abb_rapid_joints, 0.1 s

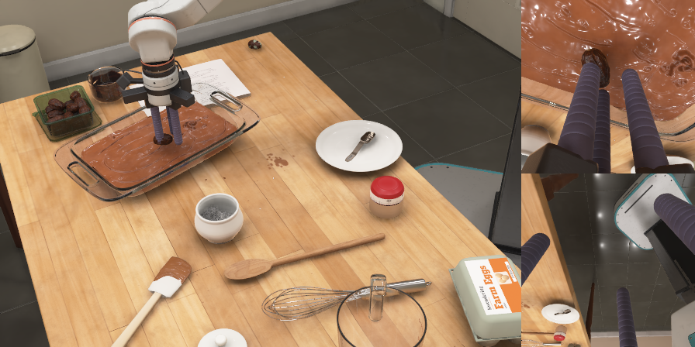R joints 124 21 77 113 92 94 -123, 434 41 252, 0 0 -100, 0 -100 0, 116. L joints 117 34 -25 51 29 -72 -15, 611 711 66, 0 0 -100, 17 -99 0, 28. Torso joints 786. Camera -8 1716 892, 30 -72 -63, -94 -35 -5
T_ROB_R: MoveAbsJ [124.2,20.9,76.9,113.1,91.5,93.8,-122.6], vmax, fine, tool0;
T_ROB_R: g_MoveTo 116.0;
T_ROB_L: MoveAbsJ [116.8,34.1,-24.6,51.2,29.1,-72.0,-15.2], vmax, fine, tool0;
T_ROB_L: g_MoveTo 28.0;
Set_torso [786.1];

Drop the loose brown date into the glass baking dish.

T_ROB_L: MoveAbsJ [116.5,34.1,-24.3,51.3,29.1,-71.3,-15.4], vmax, fine, tool0;
T_ROB_L: g_MoveTo 25.5;
